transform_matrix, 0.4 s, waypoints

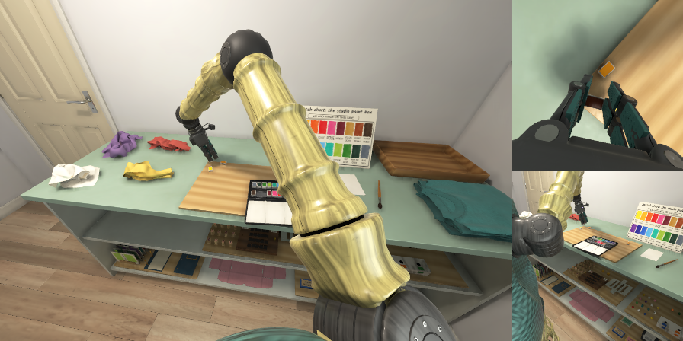R 892 -413 71, -13 -31 -94, -92 39 -1, 29. Base. Head -40 36. Camera 117 -56 572, 62 -52 -59, -64 -77 0
matrix: -0.365 -0.922 -0.126 0.892 -0.867 0.386 -0.314 -0.413 0.338 -0.005 -0.941 0.071; gripper: 0.029
base: 0.000 0.000 0.000
head: -0.697 0.628

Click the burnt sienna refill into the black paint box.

matrix: -0.486 -0.857 -0.170 0.755 -0.804 0.515 -0.296 -0.429 0.341 -0.008 -0.940 0.081; gripper: 0.018
